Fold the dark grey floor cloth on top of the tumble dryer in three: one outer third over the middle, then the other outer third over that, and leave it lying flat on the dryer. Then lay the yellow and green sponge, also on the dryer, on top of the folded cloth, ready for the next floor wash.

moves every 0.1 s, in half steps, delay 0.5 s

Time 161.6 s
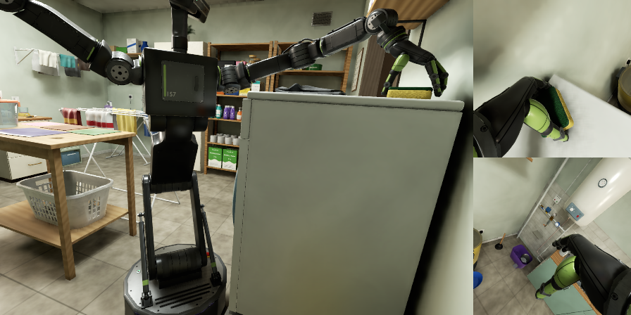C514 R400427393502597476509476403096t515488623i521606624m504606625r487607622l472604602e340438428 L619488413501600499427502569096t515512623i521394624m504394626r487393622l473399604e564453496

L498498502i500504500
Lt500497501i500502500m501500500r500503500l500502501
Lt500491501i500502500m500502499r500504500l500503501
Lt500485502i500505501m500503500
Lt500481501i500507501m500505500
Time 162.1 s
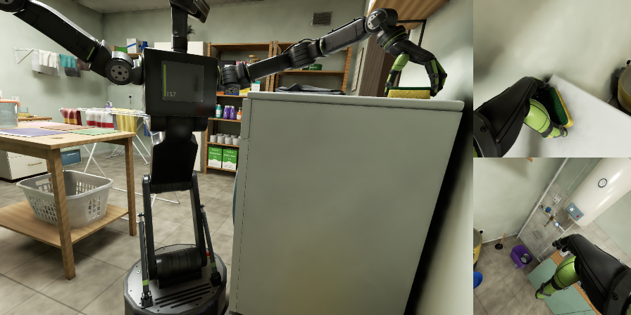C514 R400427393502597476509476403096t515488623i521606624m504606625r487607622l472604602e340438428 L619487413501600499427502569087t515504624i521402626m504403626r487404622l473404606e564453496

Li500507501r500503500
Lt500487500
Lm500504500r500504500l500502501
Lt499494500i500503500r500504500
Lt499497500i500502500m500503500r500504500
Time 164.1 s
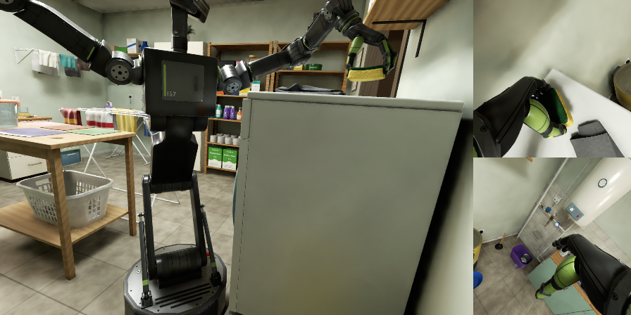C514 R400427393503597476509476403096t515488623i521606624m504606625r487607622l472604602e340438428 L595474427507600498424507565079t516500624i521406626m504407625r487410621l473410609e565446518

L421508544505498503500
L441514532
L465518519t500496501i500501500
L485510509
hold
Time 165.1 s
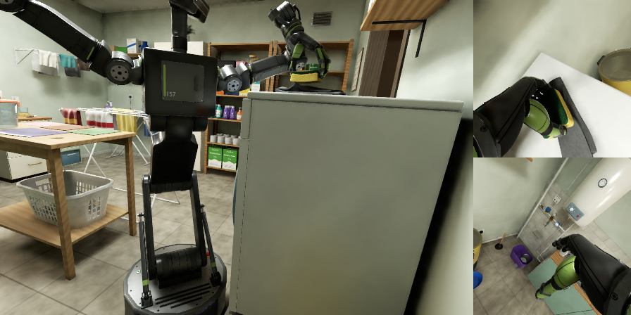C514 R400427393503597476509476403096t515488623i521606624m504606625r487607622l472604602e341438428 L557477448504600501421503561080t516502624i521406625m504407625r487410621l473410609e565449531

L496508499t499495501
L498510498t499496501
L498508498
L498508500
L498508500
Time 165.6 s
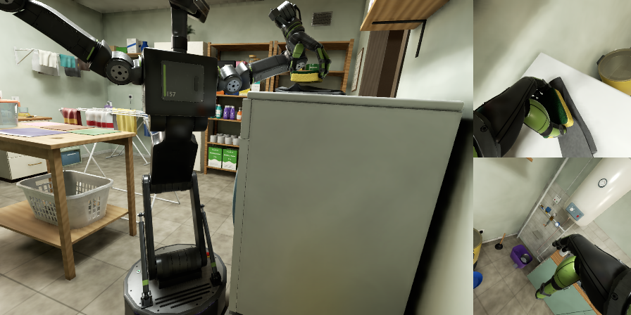C514 R400427393503597476509476403096t515488623i521606624m504606625r487607622l472604602e340438428 L557477448504600502421502561079t516500624i521406625m504407625r487410621l473410609e565449531

L498508502
L498508502
L498508502
L498508502t500494500
L498506502
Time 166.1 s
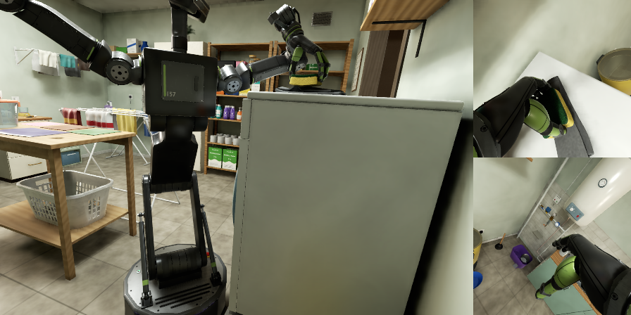C514 R400427393503597476509476403096t515488623i521606624m504606625r487607622l472604602e340438428 L557480447504600502421502561080t515501624i521406625m504407625r487410621l473410609e565450530

L498504502
L500502502
Lt499496501
L498500502
hold
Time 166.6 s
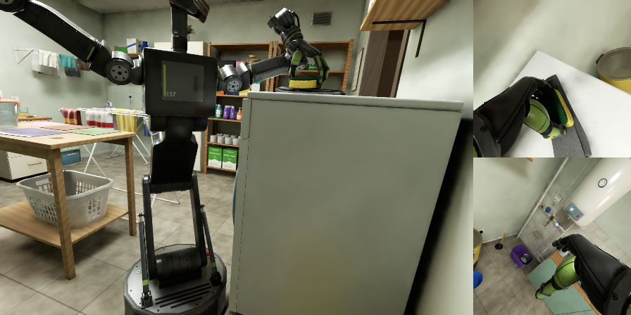C514 R400427393503597476509476403096t515488623i521606624m504606625r487607622l472604602e340438428 L557482447504600502421502561080t516501624i521406625m504407625r487410621l473410609e566451531

hold
hold
hold
Lt499499501i500497501m500497501r500497501l500496499
Lt499506500i500492500m500491500r501492501l499489496
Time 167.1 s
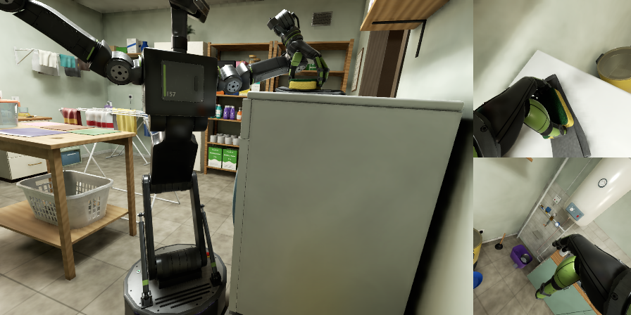C514 R400427393503597476509476403096t515488623i521606624m504606625r487607622l472604602e340438428 L557483447504600502421502561080t516502624i521406625m504407625r487410621l473410609e566452531

Lt500509499i500491499m500488500r501488500l500488495
Lt500508498m500490499r501490499
Lt500505499i500496499m500495500r500491499l500495497
Lt500503499
Lt500501500r500498500
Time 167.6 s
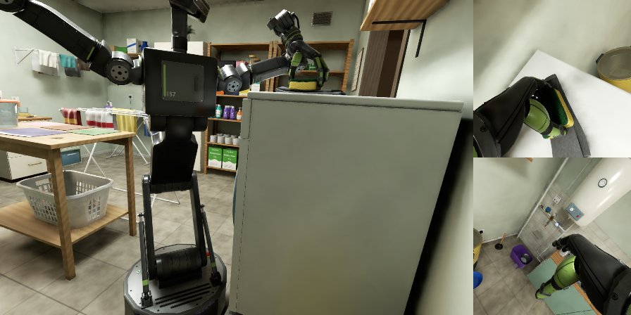C514 R400427393503597476509476403096t515488623i521606624m504606625r487607622l472604602e340438428 L557483447504600502421502561085t515504624i521403626m504404626r487407622l472407608e566452531

Lt500498501
hold
hold
hold
hold
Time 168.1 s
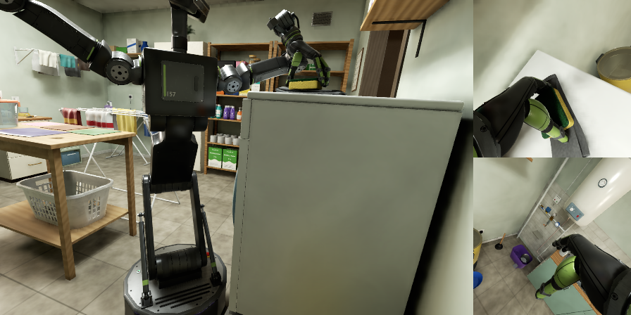C514 R400427393503597476509476403096t515488623i521606624m504606625r487607622l472604602e340438428 L557483447504600502421502561096t515514622i521394624m504393626r488393621l472396602e566452531

Lt500499500
L500496502
L500490502
L498478502t500498501
L498462502
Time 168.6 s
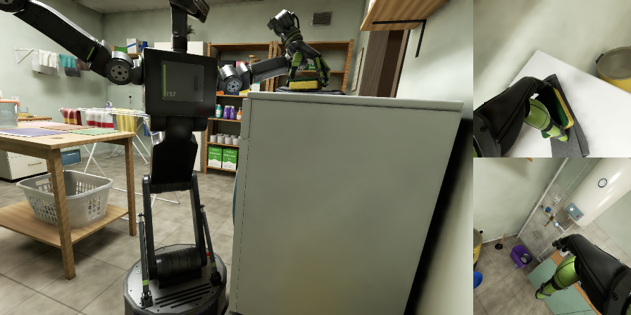C514 R400427393503597476509476403096t515488623i521606624m504606625r487607622l472604602e340438428 L557483447504600502421502561096t515513623i521394624m504393626r488393621l472396602e566452531

L501448506500498500500t500499500e492476500
L510436520502492502500t500501500e489474504
L520430539505486505500e490480510
L530442557508482509500
L538456568510478508500
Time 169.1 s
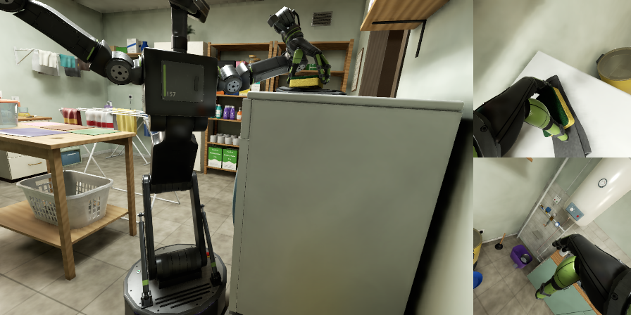C514 R400427393502597476509476403096t515488623i521606624m504606625r487607622l472604602e340438428 L557480447504600502421502561096t515511623i521394624m504393626r488393621l472396602e566451531

L546466574512474510500
L543472571512474510500e493498526
L534478558509478506500e484482530
L523482542507484503500e483480528
L508490521504492501500e489486515
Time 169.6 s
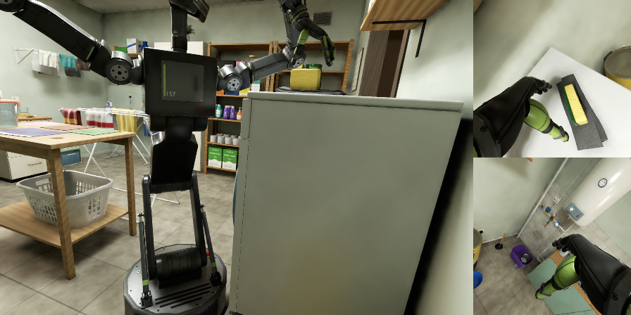C514 R400427393503597476509476403096t515488623i521606624m504606625r487607622l472604602e340438428 L562464457499600506414496552096t515512623i521394624m504393626r488393621l472396602e564446533

L501496506
L498498500
hold
hold
hold
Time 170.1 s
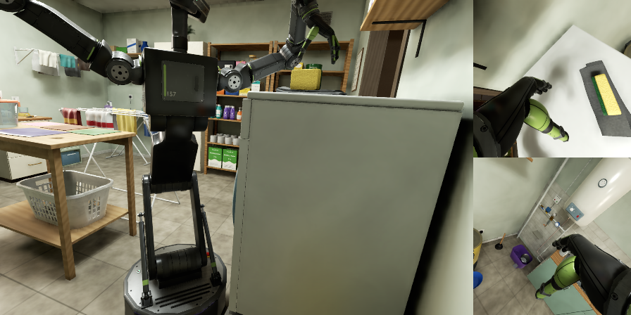C514 R400427393502597476509476403096t515488623i521606624m504606625r487607622l472604602e340438428 L571459472491599513407487534096t515512623i521394624m504393626r488393621l472396602e561445540

L498500498
hold
hold
hold
hold
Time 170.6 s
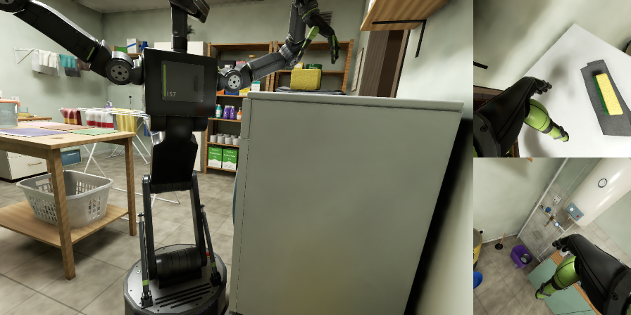C514 R400427393502597476509476403096t515488623i521606624m504606625r487607622l472604602e341438428 L571458472490599514407486533096t515512623i521394624m504393626r488393621l472396602e560444540

hold
hold
hold
hold
hold
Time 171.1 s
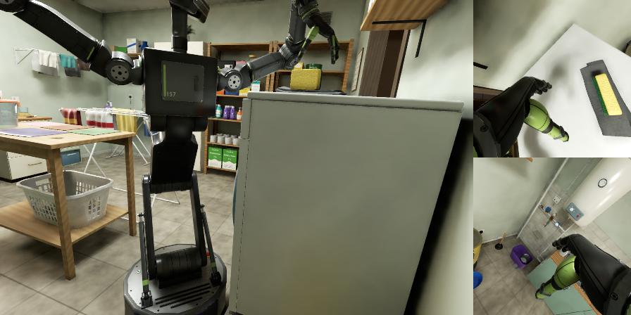C514 R400427393502597476509476403096t515488623i521606624m504606625r487607622l472604602e341438428 L571459472490599514407486533096t515512623i521394624m504393626r488393621l472396602e561444540

hold
hold
hold
hold
hold
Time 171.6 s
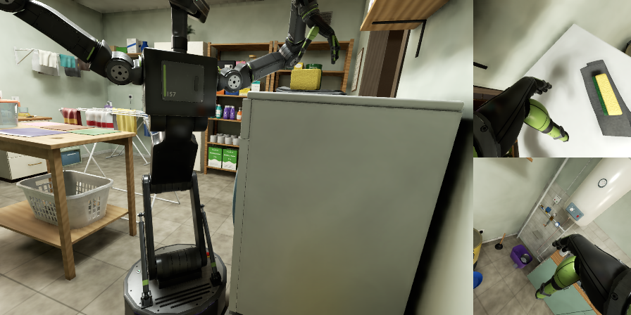C514 R400427393502597476509476403096t515488623i521606624m504606625r487607622l472604602e341438428 L571459472490599514407486533096t515512623i521394624m504393626r488393621l472396602e561444540

hold
hold
hold
hold
hold
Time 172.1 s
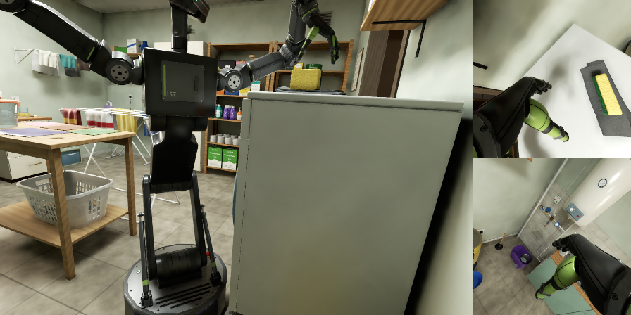C514 R400427393502597476509476403096t515488623i521606624m504606625r487607622l472604602e341438428 L571459472490599514407486533096t515512623i521394624m504393626r488393621l472396602e561444540

hold
hold
hold
hold
hold
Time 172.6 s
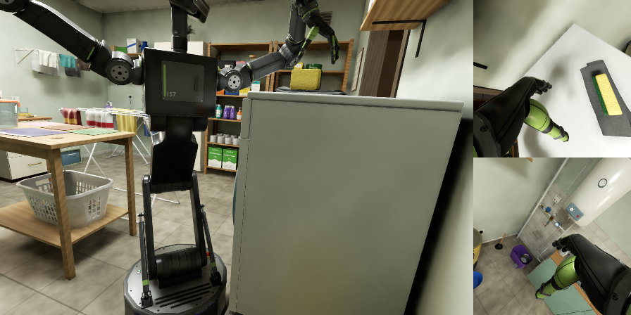C514 R400427393502597476509476403096t515488623i521606624m504606625r487607622l472604602e341438428 L571459472490599514407486533096t515512623i521394624m504393626r488393621l472396602e561444540

hold
hold
Lt500503499i500497499m500499499
Lt499510495i500489494m500493495r500496498l500499499
Lt499517490i500482488m500489492r500492495l499493495
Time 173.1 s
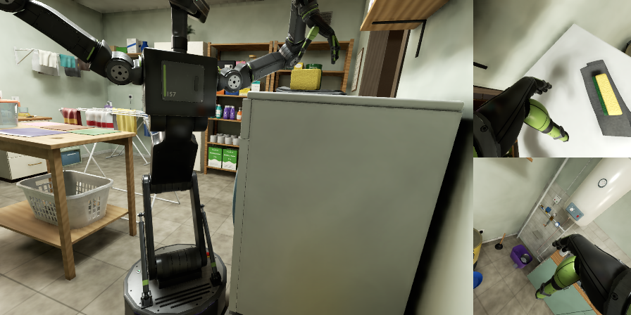C514 R400427393502597476509476403096t515488623i521606624m504606625r487607622l472604602e341438428 L571459472490599514407486533096t515512623i521394624m504393626r488393621l472396602e561444540

Lt501520486i500483488m500481487r500483489l499488491
Lt499514489i500486488m501487490r500481486l499486488
Lt501507493i500492492m501490492r500487490l499487487
Lt500503496m500494495r500493493
Ll499495495
